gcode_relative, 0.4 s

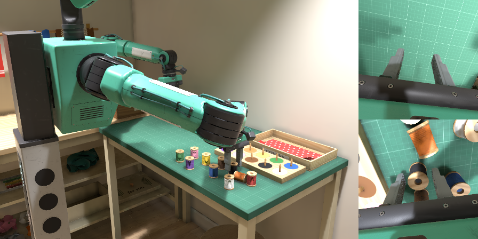R 487 -363 837, -1 -1 -100, -99 -12 1, 47. L 536 156 960, 2 -15 -99, -99 -12 0, 50. Base. Camera -277 -1254 1395, 49 81 -31, 85 -52 -2

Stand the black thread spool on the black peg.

T1 G91 G1 X0.8 Y0.2 Z-16.7 A0.2 B-0.5 C0.5 S47.2
